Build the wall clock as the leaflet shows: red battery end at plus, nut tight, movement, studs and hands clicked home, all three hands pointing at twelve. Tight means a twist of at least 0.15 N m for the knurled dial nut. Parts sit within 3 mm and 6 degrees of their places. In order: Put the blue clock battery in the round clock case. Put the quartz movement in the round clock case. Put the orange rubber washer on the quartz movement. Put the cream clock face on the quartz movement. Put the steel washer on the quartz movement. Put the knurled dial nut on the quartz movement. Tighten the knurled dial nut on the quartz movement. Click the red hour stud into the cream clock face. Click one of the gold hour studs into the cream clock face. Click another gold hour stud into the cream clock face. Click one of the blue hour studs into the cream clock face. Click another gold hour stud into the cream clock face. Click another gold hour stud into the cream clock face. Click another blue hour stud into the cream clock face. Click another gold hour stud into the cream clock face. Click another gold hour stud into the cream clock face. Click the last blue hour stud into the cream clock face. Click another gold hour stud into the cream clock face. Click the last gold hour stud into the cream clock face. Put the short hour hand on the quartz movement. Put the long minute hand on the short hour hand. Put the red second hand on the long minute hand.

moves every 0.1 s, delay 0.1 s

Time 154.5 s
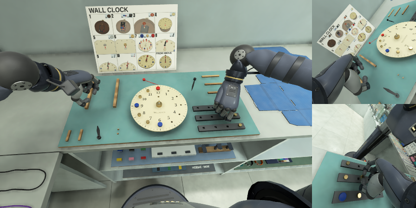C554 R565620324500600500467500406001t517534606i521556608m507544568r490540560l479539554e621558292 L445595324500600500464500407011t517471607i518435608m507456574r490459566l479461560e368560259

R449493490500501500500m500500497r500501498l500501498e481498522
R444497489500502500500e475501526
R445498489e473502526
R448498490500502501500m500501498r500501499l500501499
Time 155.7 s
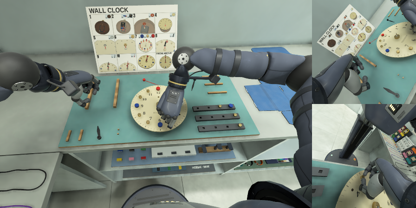C554 R515616314500600500462500407001t517534606i519556608m507545562r490543556l478542551e594560314 L445596324500600500464500407011t517471607i518435608m507456574r490459566l479461560e368560259

R500500500
hold
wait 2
R499501500
R497502500
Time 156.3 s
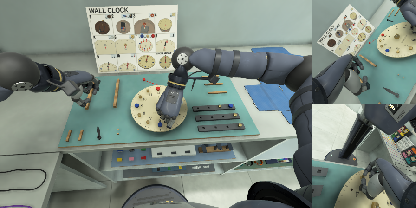C554 R515616314500600500462500407001t517534606i519556608m507545562r490543556l478542551e594561314 L445596324500600500464500407011t517471607i518435608m507456574r490459566l479461560e368560259

R497503501
R499504501
R500503500
hold
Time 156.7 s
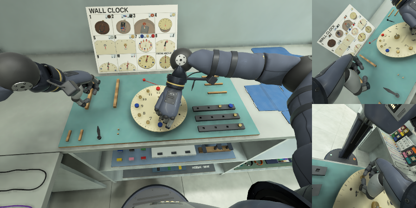C554 R514618314500600500462500407001t517534606i519556608m507545562r490543556l478542551e593561315 L445596324500600500464500407011t517471607i518435608m507456574r490459566l479461560e368560259

hold
R500506500t502512493i503487492m500500501
R500511500t503518489i504483488
R501510500t503519489i504482488
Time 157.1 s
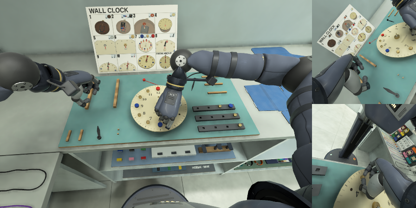C554 R514619314500600500462500407001t517534606i519556608m507545562r490543556l478542551e593562315 L445596324500600500464500407011t517471607i518435608m507456574r490459566l479461560e368560259

hold
hold
hold
R501503500t502515492i503486491
R501498500t501505498i501495498
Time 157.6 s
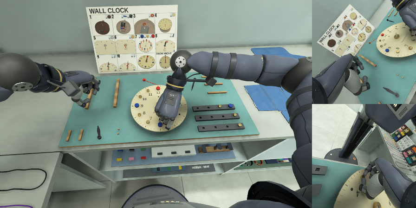C553 R514619314500600500462500407001t518534606i519557608m507545563r490543556l478542551e593562315 L445596324500600500464500407011t517471607i518435608m507456574r490459566l479461560e368560259

R500498500t500499500i500501500
R502497500t500498500i500502500
R511491503500499500500t500496501i499504500
R523486509500497500500t500495500i499505500
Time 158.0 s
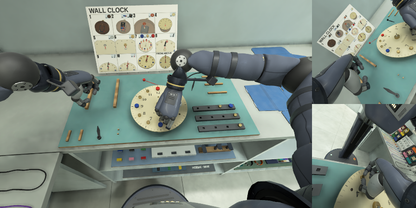C554 R514618314500600500463500407003t518533606i519558608m507545563r490543556l478542551e593562314 L445596324500600500464500407011t517471607i518435608m507456574r490459566l479461560e368560259

R539492517500496500500t500498500i499506500m500499505r500498504l501498502e522490488
R553502522500494500500t500499500m500498507r500499504l500499503
R560507524500493500500m500499507r500498507l501498505
R561508524500493500500m500500506l500500504
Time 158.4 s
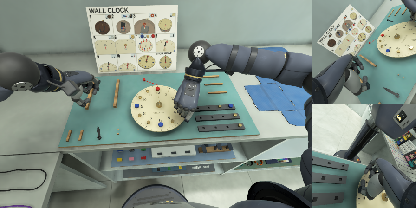C554 R533616322499600500469500405009t518529606i518564608m507543569r490541559l478540554e602559309 L445596324500600500464500407011t517471607i518435608m507456574r490459566l479461560e368560259

R558507523500494499500r500500503l500500502e519496485
R554507522500494499500r500500502l500500502
R547507520500494499500r500500502
R540509516500495499500m500500501
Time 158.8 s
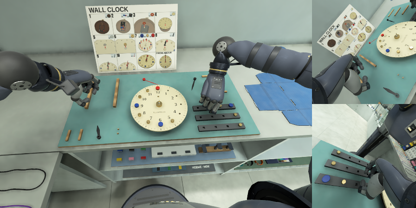C554 R554618331499600500477500403010t518529606i517565608m507543573r490541564l478540557e611558302 L445595324500600500464500407011t517471607i518435608m507456574r490459566l479461560e368560259

R527514511r500500502l501500501
R514517506500498499500r500500501
R505512502l501500501
R501505501
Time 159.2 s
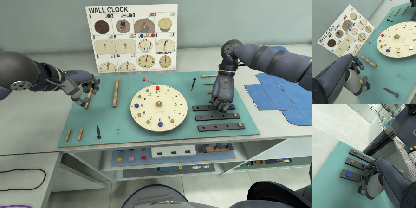C554 R567624336500600499482499402010t518529606i517565608m507543574r490540566l479540559e613560300 L445595324500600500464500407011t517471607i518435608m507456574r490459566l479461560e368560259

hold
hold
hold
R500501500t500505500i501495500
R500502501
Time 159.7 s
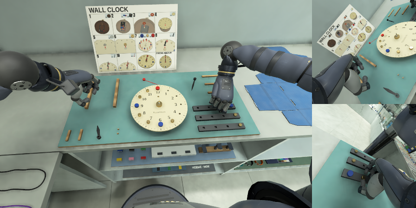C554 R567625336500600500482500402009t518529606i517565608m507543574r490540566l479540559e613560301 L445595324500600500464500407011t517471607i518435608m507456574r490459566l479461560e368560259

Ri501495500
R500500500t500502500i500495500
Ri500495500
Rt500499499i500498498
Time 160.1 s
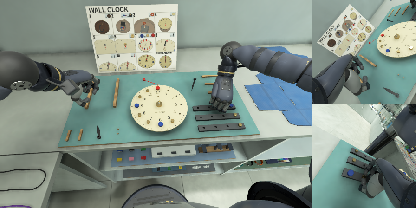C554 R567625336500600500482500402002t518534607i518559609m507543574r490540566l479540559e613561301 L445595324500600500464500407011t517471607i518435608m507456574r490459566l479461560e368560259

Rt500504497i501495496m500500497r500500498l500500498
Rt501509495i502492495r500500497
Rt501509495m500500497r500500497l500500497
R500498500t501510495i502490495m500500497r500500497
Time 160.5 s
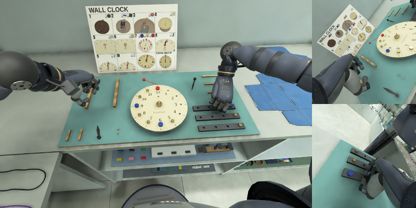C554 R567625336500600500482500402001t518534606i519557607m507543572r490540564l479540558e613561301 L445595324500600500464500407011t517471607i518435608m507456574r490459566l479461560e368560259

R500491500m500500497r500500497l501501498
R497482499t501510496i501489495m500500497r500500497l501501498
R484479494i501489494m500500497r500500497l500501498e498490503
R468480490
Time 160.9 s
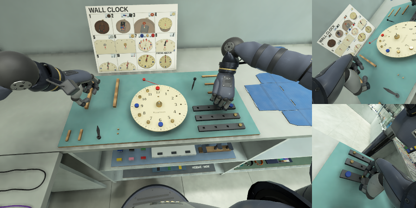C554 R566620336500600500482500402001t517534606i518557608m507543568r490540560l479541554e613559301 L445595324500600500464500407011t517471607i518435608m507456574r490459566l479461560e368560259

R454487486m500500497r500501497l500500498
R445494483
R444497483m500501498r500501498l500501498e476501519
R448498484e476499518
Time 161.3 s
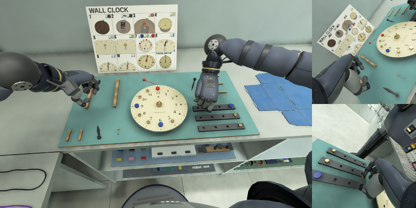C554 R546616329501600500483500402001t517534606i518557608m507544565r490541557l478541552e607559306 L445596324500600500464500407011t517471607i518435608m507456574r490459566l479461560e368560259

R454498485
R461499487m500501499r500501499
R470501490
R479504493
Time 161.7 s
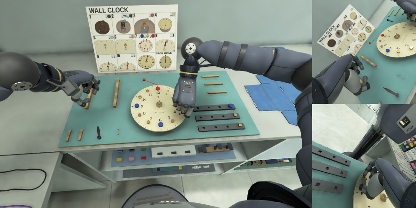C554 R527615323501600500483500402001t517534606i518557608m507545563r490542556l478542551e597559313 L445596324500600500464500407011t517471607i518435608m507456574r490459566l479461560e368560259

R488503497
R495501499
hold
hold
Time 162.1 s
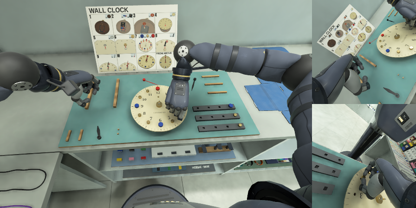C554 R522616322500600500482500402002t517534606i518557608m507545563r490542556l478542551e593560315 L445596324500600500464500407011t517471607i518435608m507456574r490459566l479461560e368560259

hold
R500501501
R500503502
R501505502
R501506501
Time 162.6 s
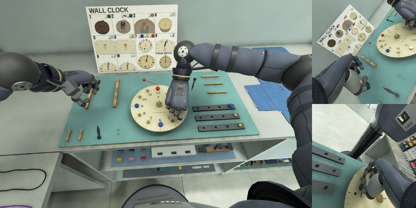C554 R522617322500600500482500402002t517534606i518557608m507545563r490542556l478542551e593561315 L445596324500600500464500407011t517471607i518435608m507456574r490459566l479461560e368560259

R500504500
hold
hold
R500506500t502512494i503487492r499501500
